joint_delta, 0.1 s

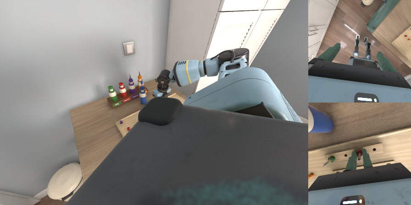R joints 52 97 -63 105 -96 59 36, 336 -582 916, 12 -6 -99, -41 -91 0, 18. L joints 125 32 -68 110 120 -113 87, 341 132 1274, 0 0 -100, 0 -100 0, 110. Torso joints 490. Base. Head -60 42. Camera 91 -73 1421, 37 -64 -67, -87 -50 0

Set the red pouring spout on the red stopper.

R500500500500500500500482 B500500500
